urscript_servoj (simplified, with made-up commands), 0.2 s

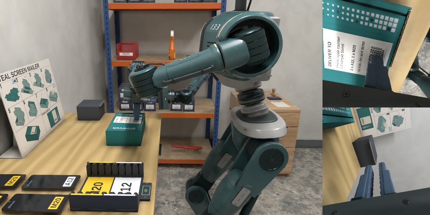R joints -9 63 -49 126 -69 -60 23, 397 -269 890, 100 0 -6, 6 -1 100, 12. L joints 70 -1 -88 82 67 -89 -8, 410 -89 857, 6 1 -100, -100 1 -6, 0. Torso joints 406. Base. Camera 275 1017 1252, 3 -95 -30, -100 -3 0
right: servoj([-0.1490, 1.0976, -0.8617, 2.1908, -1.2053, -1.0441, 0.3984])
right: rq_move(227)
left: servoj([1.2197, -0.0162, -1.5388, 1.4266, 1.1623, -1.5582, -0.1370])
left: rq_move(255)
set_torso([0.406])
set_base([0.000, 0.000, 0.0000])

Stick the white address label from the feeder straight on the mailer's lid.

right: servoj([-0.1249, 1.1491, -0.8340, 2.2254, -1.0902, -1.0163, 0.3617])
right: rq_move(201)
left: servoj([1.2879, 0.0280, -1.5049, 1.5401, 1.2197, -1.6224, -0.0853])
left: rq_move(220)
set_base([0.000, 0.000, -0.0001])
